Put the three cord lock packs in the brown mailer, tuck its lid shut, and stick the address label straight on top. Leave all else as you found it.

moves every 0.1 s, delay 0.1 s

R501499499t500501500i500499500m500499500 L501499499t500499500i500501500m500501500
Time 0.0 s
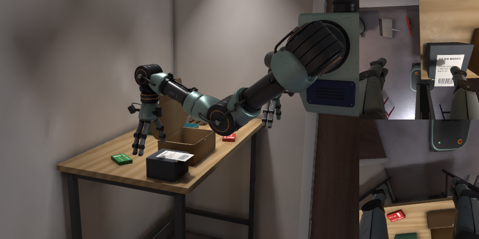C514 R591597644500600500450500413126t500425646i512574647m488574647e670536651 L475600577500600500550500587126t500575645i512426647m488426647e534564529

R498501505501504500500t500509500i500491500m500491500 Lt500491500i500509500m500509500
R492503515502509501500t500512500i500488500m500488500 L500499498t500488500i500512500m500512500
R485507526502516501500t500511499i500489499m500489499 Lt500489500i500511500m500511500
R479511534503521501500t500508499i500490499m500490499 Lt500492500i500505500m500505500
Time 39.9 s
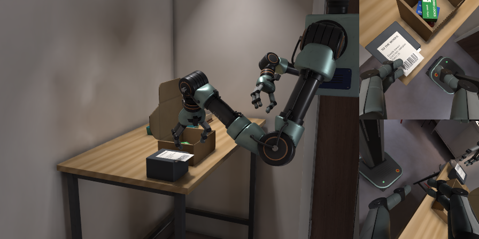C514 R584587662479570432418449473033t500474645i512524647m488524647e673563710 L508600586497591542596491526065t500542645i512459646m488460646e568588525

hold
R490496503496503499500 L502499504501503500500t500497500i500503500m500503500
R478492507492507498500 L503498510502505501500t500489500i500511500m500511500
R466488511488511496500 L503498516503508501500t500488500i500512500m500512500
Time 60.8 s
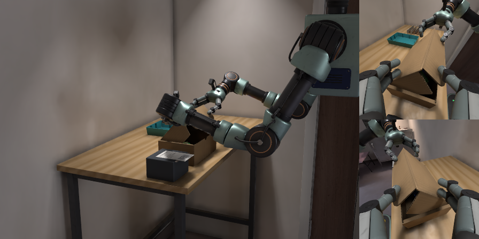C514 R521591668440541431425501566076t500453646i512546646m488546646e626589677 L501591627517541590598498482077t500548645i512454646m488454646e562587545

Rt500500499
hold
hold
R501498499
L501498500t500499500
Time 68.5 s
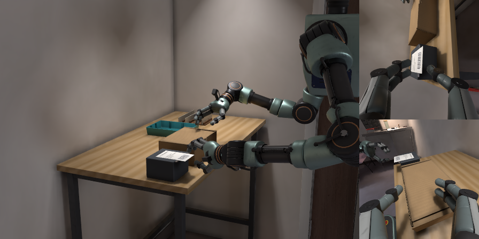C514 R524601661441541431426505567066t500458645i512540646m488541647e631592670 L512610576449529581531594485032t500525645i512476647m488476647e602570482

L493504515
L492504517t500495500i500505500m500505500
L492504516t500495500i500505500m500505500
L492504514t500495500i500505500m500505500
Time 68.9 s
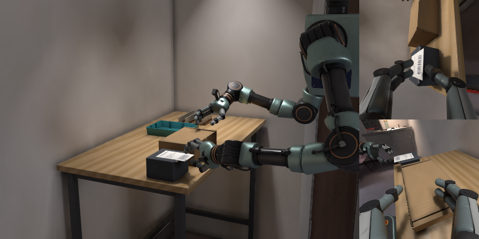C514 R524601661441542431426505567066t500458645i512540646m488541647e631592670 L508612582449529581531594486021t500520645i512481647m488481647e603578490

L493504512t500495500i500505500m500505500
L496502507t500495500i500505500m500505500
Lt500495500i500505500m500505500
Lt500495500i500505500m500505500
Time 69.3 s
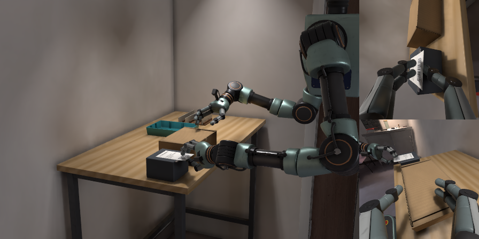C514 R524601661441541431426505567066t500458645i512540646m488541647e631592670 L506613587449529581531594485009t500513645i512487647m488487647e603584499

Lt500495500i500506500m500505500
Lt500495500i500506500m500506500
Lt500499500i500501500m500501500
Lt500497498i500502498m500503498
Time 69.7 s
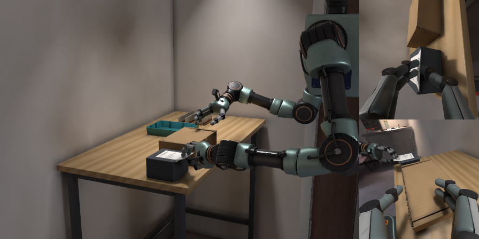C514 R524601661441541431426505567066t500458645i512540646m488541647e631592669 L506613586449529581531594485000t500508646i512493647m488492648e603584498

Lt500494497i500505497m500506497
Lt500492496i500506497m500507497
hold
hold
L501500499
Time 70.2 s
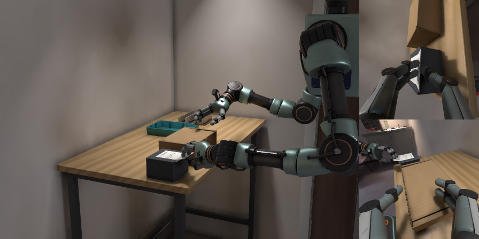C514 R524601661441541431426505567066t500458645i512540646m488541647e631592670 L506613587449529581531594485000t500508645i512494646m488492647e603584499

hold
hold
hold
L501494499
